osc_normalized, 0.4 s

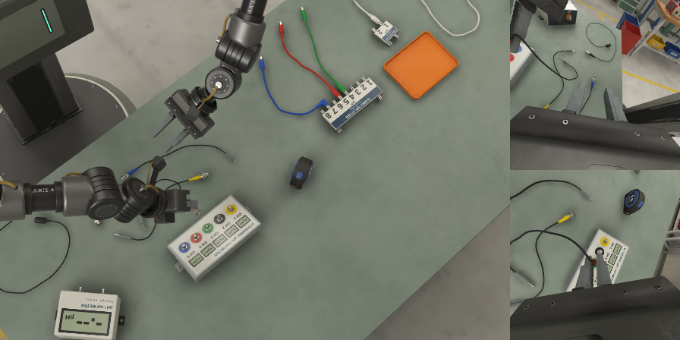R 604 133 121, 18 58 -80, 50 64 58, 8. L 440 164 131, 1 -83 -56, -98 -12 16, 34. Camera 1001 -91 1748, -22 23 -95, 57 82 6

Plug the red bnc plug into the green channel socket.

[0.100, 0.033, -0.048, 0.103, 0.252, -0.343, 1.00, 0.000, 0.000, 0.000, 0.000, 0.000, 0.000, 0.38]
